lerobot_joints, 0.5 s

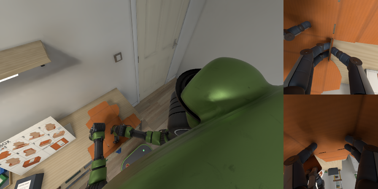R joints -36 -10 86 -14 -33 -118, 387 47 823, 0 47 -88, -99 11 6, 69, tips 0 -44 146, 12 43 147, -12 42 147. L joints -24 -1 89 -36 -94 -59, 465 122 867, 22 -8 -97, -5 99 -9, 0, tips 0 7 144, 12 -7 146, -12 -7 146. Torso joints 776. Base. Camera 85 -47 1771, 44 -36 -82, -64 -77 0
{"right_j1.pos": -35.7, "right_j2.pos": -10.4, "right_j3.pos": 86.4, "right_j4.pos": -14.3, "right_j5.pos": -33.0, "right_j6.pos": -117.9, "right_grip.pos": 55, "right_thumb_x.pos": 0.0, "right_thumb_y.pos": -43.5, "right_thumb_z.pos": 145.6, "right_index_x.pos": 11.5, "right_index_y.pos": 43.1, "right_index_z.pos": 146.8, "right_middle_x.pos": -11.5, "right_middle_y.pos": 42.5, "right_middle_z.pos": 146.5, "left_j1.pos": -23.9, "left_j2.pos": -1.0, "left_j3.pos": 88.5, "left_j4.pos": -35.8, "left_j5.pos": -94.3, "left_j6.pos": -59.0, "left_grip.pos": 0, "left_thumb_x.pos": 0.0, "left_thumb_y.pos": 7.3, "left_thumb_z.pos": 144.4, "left_index_x.pos": 11.5, "left_index_y.pos": -7.0, "left_index_z.pos": 146.3, "left_middle_x.pos": -11.5, "left_middle_y.pos": -7.4, "left_middle_z.pos": 145.8, "t1.pos": 776.4, "forward.pos": 0.0, "left.pos": 0.0, "turn_left.pos": 0.0}

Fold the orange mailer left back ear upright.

{"right_j1.pos": -35.9, "right_j2.pos": -9.9, "right_j3.pos": 84.0, "right_j4.pos": -15.5, "right_j5.pos": -31.6, "right_j6.pos": -116.5, "right_grip.pos": 63, "right_thumb_x.pos": 0.0, "right_thumb_y.pos": -52.6, "right_thumb_z.pos": 145.6, "right_index_x.pos": 11.5, "right_index_y.pos": 43.7, "right_index_z.pos": 148.4, "right_middle_x.pos": -11.5, "right_middle_y.pos": 42.7, "right_middle_z.pos": 146.6, "left_j1.pos": -27.0, "left_j2.pos": -3.7, "left_j3.pos": 89.2, "left_j4.pos": -31.9, "left_j5.pos": -99.8, "left_j6.pos": -45.7, "left_grip.pos": 0, "left_thumb_x.pos": 0.0, "left_thumb_y.pos": -7.1, "left_thumb_z.pos": 137.1, "left_index_x.pos": 11.5, "left_index_y.pos": 5.7, "left_index_z.pos": 140.2, "left_middle_x.pos": -11.5, "left_middle_y.pos": 4.9, "left_middle_z.pos": 140.5, "t1.pos": 775.2, "forward.pos": -0.1, "left.pos": 0.0, "turn_left.pos": 0.0}
